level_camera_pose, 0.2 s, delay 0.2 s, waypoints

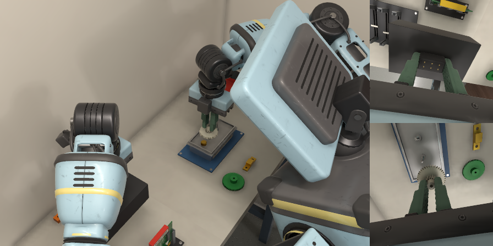R 74 835 853, 0 100 0, 84 0 -54, 13. L -150 741 551, 0 100 1, 57 -1 82, 39. Base. Camera 964, 1 70 72, 100 -1 0
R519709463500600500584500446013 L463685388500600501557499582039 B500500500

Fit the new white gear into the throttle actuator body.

R520710471500600500585500447000 L463685388501600500557499582000
